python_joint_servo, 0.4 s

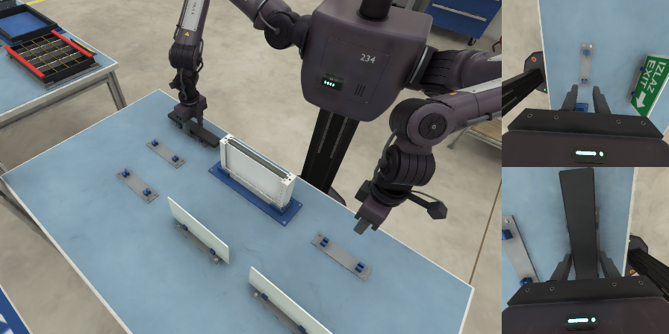R joints 19 115 -50 125 -53 4 33, 275 -457 25, 0 0 -100, -98 20 0, 53. L joints 135 33 -130 106 -67 32 55, 476 173 191, 0 -1 -100, 98 -20 0, 28. Torso joints 729. Base. Camera 883 71 762, -57 -27 -77, -47 88 4
right.servo_j([0.324, 2.007, -0.875, 2.176, -0.920, 0.070, 0.572])
right.gripper.move(0.053)
left.servo_j([2.360, 0.570, -2.269, 1.857, -1.173, 0.559, 0.963])
left.gripper.move(0.028)
torso.move(0.729)
base.move(0.000, 0.000, 0.000)

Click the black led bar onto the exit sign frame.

right.servo_j([0.320, 1.998, -0.875, 2.169, -0.918, 0.065, 0.568])
right.gripper.move(0.013)
